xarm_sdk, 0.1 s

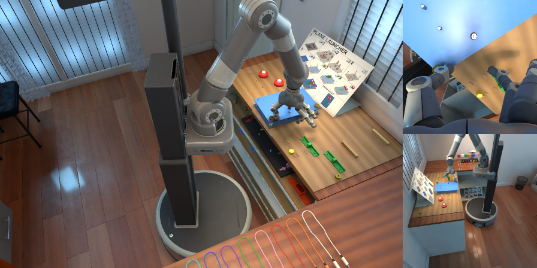R 444 166 882, 3 -1 -100, 95 -30 3, 78, tips 0 -48 175, 30 125 157, 0 53 178, -30 125 157. Base. Camera 85 -848 1955, -5 65 -76, 100 1 -5
arm.set_servo_cartesian([443.6, 166.2, 881.6, 178.4, 0.3, 72.3])
arm.set_gripper_position(434)
arm.move_thumb(0.0, -48.4, 175.5)
arm.move_index(30.3, 125.0, 156.6)
arm.move_middle(0.0, 52.7, 178.1)
arm.move_ring(-30.3, 124.7, 156.9)
base.move(0.0, 0.0, 0.0)

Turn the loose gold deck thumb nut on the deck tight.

arm.set_servo_cartesian([424.5, 152.2, 880.5, 178.4, 0.5, 72.6])
arm.set_gripper_position(445)
arm.move_thumb(0.0, -51.4, 176.5)
arm.move_index(30.3, 124.9, 156.7)
arm.move_middle(0.0, 52.1, 178.5)
arm.move_ring(-30.3, 124.3, 157.3)
base.move(0.1, 0.0, 0.0)
